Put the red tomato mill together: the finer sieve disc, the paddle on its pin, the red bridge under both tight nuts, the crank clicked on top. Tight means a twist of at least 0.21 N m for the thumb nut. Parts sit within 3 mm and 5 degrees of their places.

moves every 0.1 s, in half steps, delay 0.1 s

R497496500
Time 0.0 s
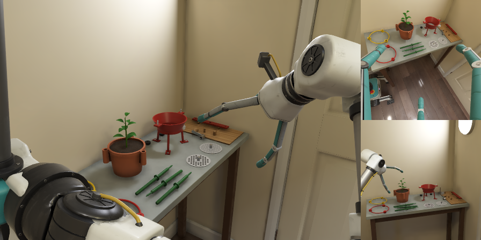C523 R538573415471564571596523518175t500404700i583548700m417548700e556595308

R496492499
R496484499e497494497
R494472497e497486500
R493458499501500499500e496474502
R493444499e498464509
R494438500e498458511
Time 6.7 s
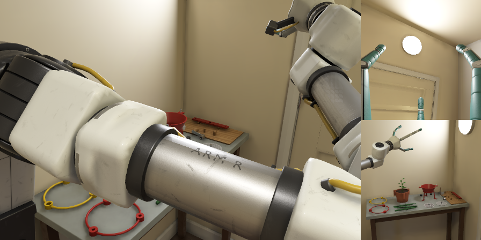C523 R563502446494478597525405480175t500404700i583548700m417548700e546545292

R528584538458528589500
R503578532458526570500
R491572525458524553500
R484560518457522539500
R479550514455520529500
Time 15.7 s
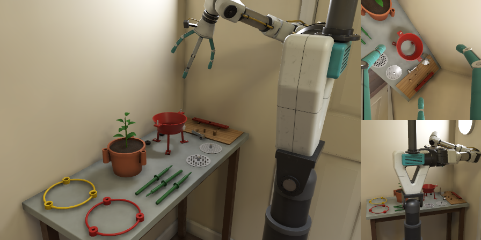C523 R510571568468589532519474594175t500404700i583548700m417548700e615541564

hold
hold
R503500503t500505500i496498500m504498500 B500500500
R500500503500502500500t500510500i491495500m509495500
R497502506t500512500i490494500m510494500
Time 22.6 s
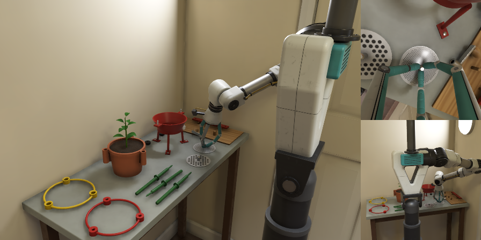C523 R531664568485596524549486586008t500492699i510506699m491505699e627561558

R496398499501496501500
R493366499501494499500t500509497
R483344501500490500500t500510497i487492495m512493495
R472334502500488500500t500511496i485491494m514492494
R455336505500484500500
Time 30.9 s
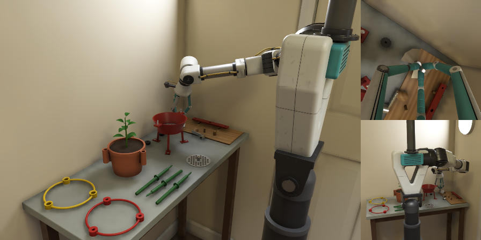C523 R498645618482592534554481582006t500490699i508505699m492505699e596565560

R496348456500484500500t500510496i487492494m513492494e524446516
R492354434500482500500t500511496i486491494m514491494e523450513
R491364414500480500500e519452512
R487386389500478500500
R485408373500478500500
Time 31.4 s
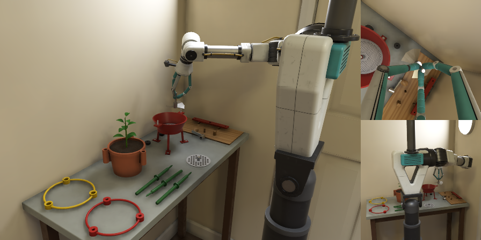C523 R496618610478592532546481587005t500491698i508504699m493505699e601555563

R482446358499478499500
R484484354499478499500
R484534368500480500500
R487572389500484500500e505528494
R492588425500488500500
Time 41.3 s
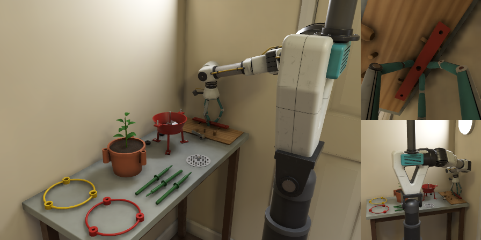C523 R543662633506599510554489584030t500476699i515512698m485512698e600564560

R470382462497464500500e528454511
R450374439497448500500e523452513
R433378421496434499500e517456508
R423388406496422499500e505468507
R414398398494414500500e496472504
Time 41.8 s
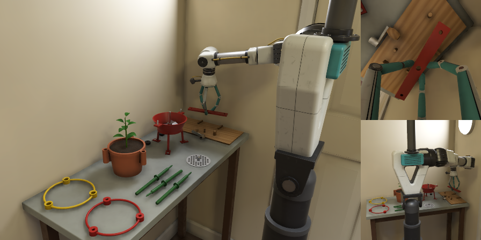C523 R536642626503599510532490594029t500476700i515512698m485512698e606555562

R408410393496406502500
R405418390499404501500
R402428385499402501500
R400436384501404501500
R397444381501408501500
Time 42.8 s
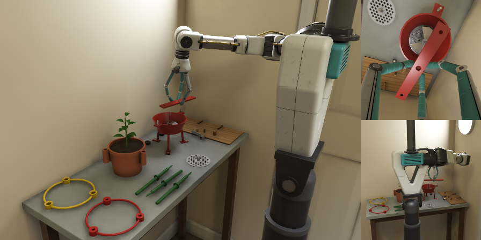C523 R497618584492599507425489565029t500476700i515512698m485512698e593551563

R473532465
hold
hold
hold
R501498496
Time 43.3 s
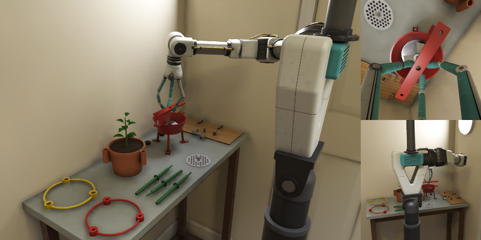C523 R489623576491599506417489554029t500476700i515512698m485512698e588553562

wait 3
R500502497
R500508497501498499500
R500514497
R500518497
R501518496
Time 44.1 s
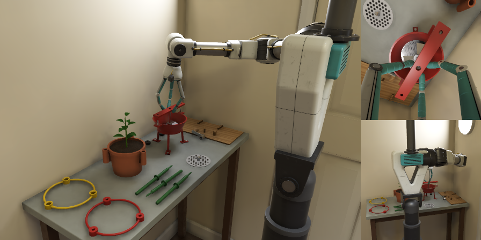C523 R489624576491599507416489553029t500476700i515512698m485512698e588554562

R501514496
R501508496
hold
hold
hold
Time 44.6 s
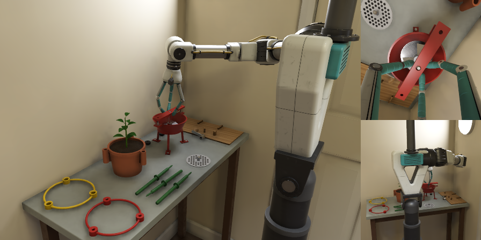C523 R489627576491599507416489553029t500476700i515512698m485512698e587555562

R501498499501502501500
R501500499
R501502499
R500504497501500499500
R501506496
R501510496
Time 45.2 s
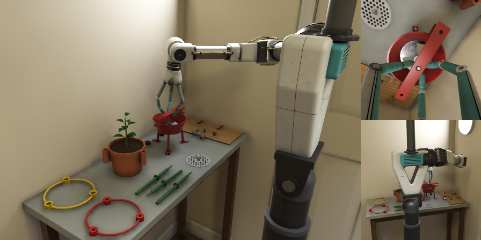C523 R489628576491599507417488554029t500476700i515512698m485512698e588556562

R501514496
R500516497
R500518497
R500516497
R503512497
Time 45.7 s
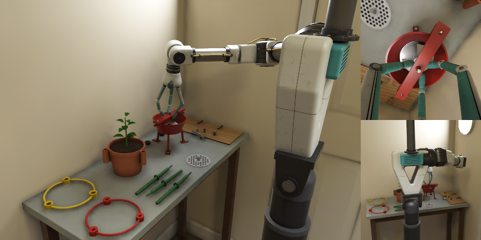C523 R489631576491599507416489554029t500476700i515512698m485512698e587557561

R501508499
hold
R500500497
hold
hold
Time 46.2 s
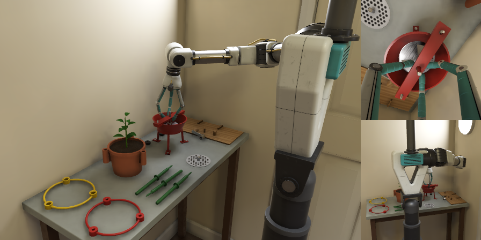C523 R489634576491599507416489554029t500476700i515512698m485512698e587558561

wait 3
R500498497
hold
hold
Rt500508498i497495499m503495499
R503498497t500502499i503498500m497498500
Rt500496500i509502501m491502501
Rt500494500i511503501m489503501
Rt500495500i510503501m490503501
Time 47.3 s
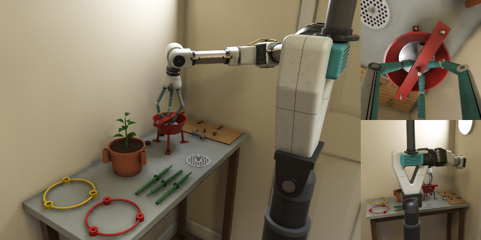C523 R489634576491599508416489554037t500473699i520513699m480513699e587558561

R500498497i505502501m495502500
Ri501500500m499500500
hold
R500484497i499500500
R501460496
R497428506
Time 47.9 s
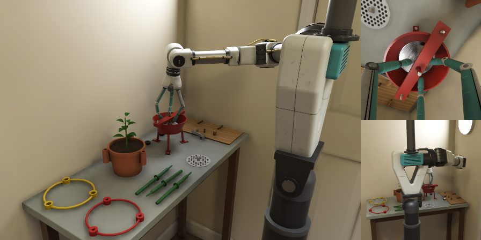C523 R489633576491599507416489554049t500469699i526515699m473515699e587558561

R490400523
R484392542504490501500e483452507
R479402554509470502500e485456505
R479428556519444503500
R481454551529420504500
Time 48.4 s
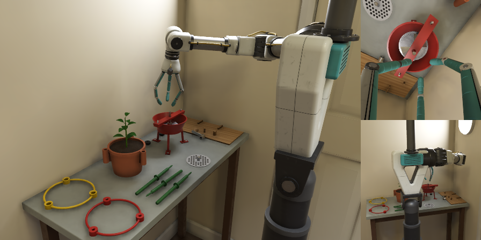C523 R486616583490599509412487546049t500469699i526515699m473515699e585551562

R484478545534400501500t500504500i497498500m504498500
R485496540537390498500t500504499i495497499m505497499
R488512537535382491500t500501500i499499500m501500500
R488526535532378483500t500502500i498499500m502499500e501494501
R489536530530374476500t500506499i494496498m507496498
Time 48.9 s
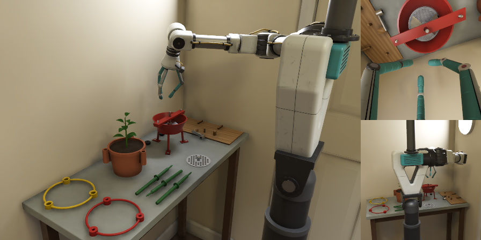C523 R483613593481596520404485478042t500472699i523513699m477513699e587549563

R489542525527374473500t500501500i499499500m501499500
R491546519524374470500i502501501m498501501
R491546516521374471500
R494546513512376468500
R492544512504382466500
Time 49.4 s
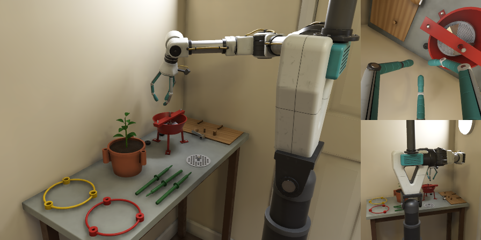C523 R481622598482596519453508412040t500474699i523513700m478513700e584549562

R493542510492388464500
R492540509484394464500
R493552507483410468500
R492576506485432478500e395522452
R496594504491458486500e415534454
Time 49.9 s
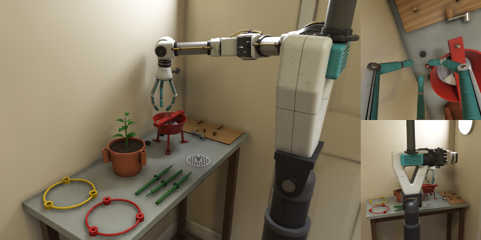C523 R480634600497600502527503404040t500474699i523513700m478513700e564551556

R500596503
R503576500
R503546497
hold
hold
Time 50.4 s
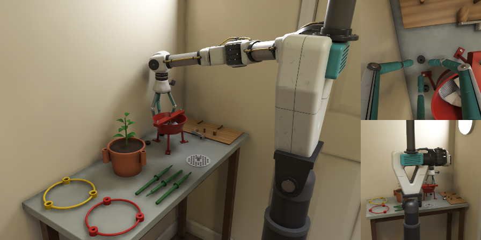C523 R480648600500600500536500407040t500474699i523513700m478513700e557556552

hold
hold
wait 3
R504494496
hold
hold
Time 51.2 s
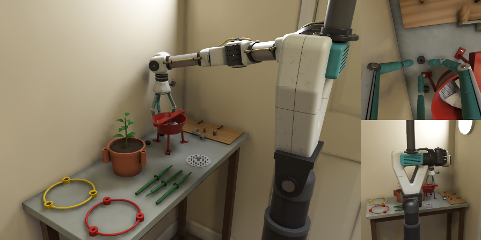C523 R480648600500600500536500407040t500474699i523513700m478513700e557556552

hold
hold
R501500496e494520492
R501514496e494558486
R501534496e492594479
R503548497e489614474
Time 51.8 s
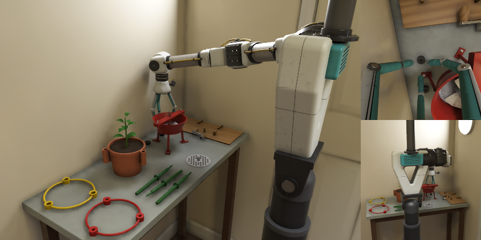C523 R480649600500600500536500407040t500474699i523513700m478513700e558558552

R503548497e486608474
R503532497e483584474
Re485554475
hold
hold
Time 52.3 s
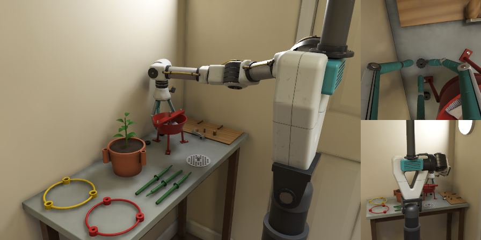C523 R480657600500600500536500407040t500474699i523513700m478513700e556577548

hold
hold
hold
R503510494500498500500
R503524494
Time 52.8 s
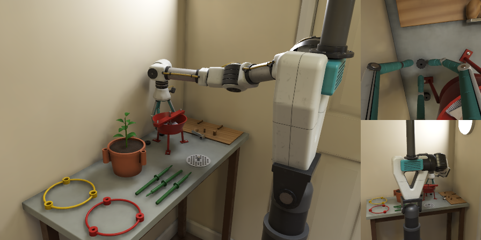C523 R480657600500600500536500407040t500474699i523513700m478513700e556579547

R504536493
R503538494
R503532494
R503522497t500502500i497499500m503499500
R501512496t500507500i495497500m505498500
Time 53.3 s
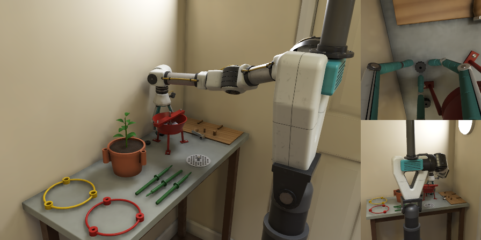C523 R480664600500600500537500407040t500474699i523513700m478513700e555581545

R501506496t500504500m505497500
Rt500504500i496497500m504497500
Rt500501500i498499499m501499499
Rt500508498i490494497m510495497
Rt500517494i479488491m521488491
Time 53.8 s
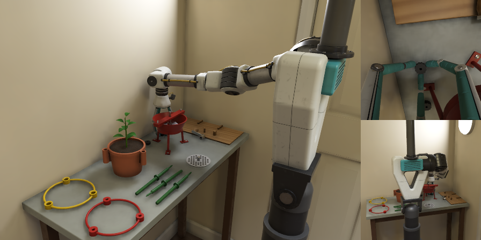C523 R480665600500600500537500407026t500480699i517509699m483509699e554581544

Rt500526490i468482485m532481485
hold
hold
R509474505m531480485
R515448513
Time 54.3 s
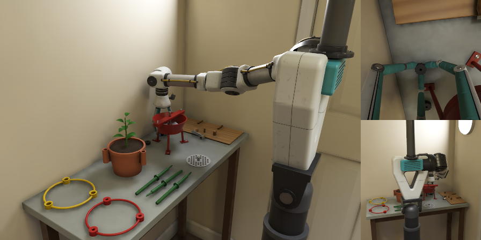C523 R480665600500600500537500407021t500483698i514508698m486509698e554581544

R525412526
R534386531500498500500
R544366529500496500500
R552358517500490500500
R561356498500470500500
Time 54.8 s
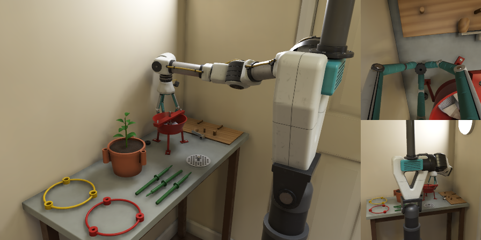C523 R485647605500600500538500407021t500483698i514508698m486509698e560576550

R570362476500450500500e589464548
R577378451499434499500e604466545
R577400432499432499500e613460542
R566448433499444499500e597472530
R548488444499462499500
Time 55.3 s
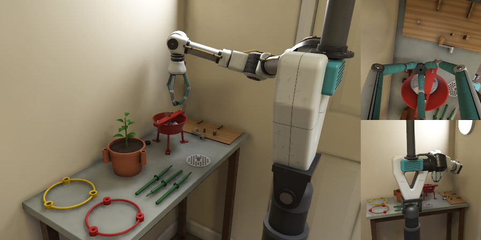C523 R498624599499600501567501426021t500483698i514508698m486509698e579570559

R528512463t500523492m531479484
hold
hold
hold
hold
hold
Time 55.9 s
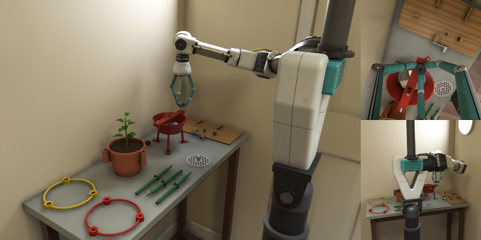C523 R503624594500600500575500434021t500483698i513508698m485509698e588568561

hold
hold
R500498497
R499498499
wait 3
Rt500522492i472483486
hold
hold
R501500496t500523492i471483486
